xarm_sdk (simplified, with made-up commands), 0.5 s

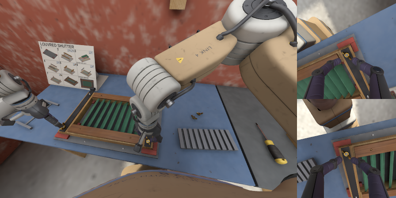R 243 -19 105, 0 0 -100, 49 87 0, 20, tips 0 -19 145, 0 18 145. L 355 395 104, 0 -1 -100, 62 79 -1, 27, tips 0 22 146, 0 -21 146. Base. Camera 97 -5 529, 65 -7 -76, -10 -99 0
right.set_servo_cartesian([243.1, -18.7, 104.6, 180.0, 0.0, 150.6])
right.set_gripper_position(138)
right.move_thumb(0.0, -18.9, 144.9)
right.move_index(0.0, 18.2, 145.3)
left.set_servo_cartesian([355.1, 395.0, 104.1, -179.7, 0.1, 142.0])
left.set_gripper_position(182)
left.move_thumb(0.0, 22.1, 145.7)
left.move_index(0.0, -21.5, 146.3)
base.move(0.0, 0.0, 0.0)

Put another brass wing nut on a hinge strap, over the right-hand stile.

right.set_servo_cartesian([243.1, -18.9, 106.0, 180.1, -0.1, 151.1])
right.set_gripper_position(176)
right.move_thumb(0.0, -20.9, 145.6)
right.move_index(0.0, 20.7, 146.0)
left.set_servo_cartesian([355.3, 395.6, 106.3, -179.7, 0.1, 142.5])
left.set_gripper_position(183)
left.move_thumb(0.0, 21.9, 145.5)
left.move_index(0.0, -21.3, 146.3)
base.move(0.0, 0.0, -0.4)
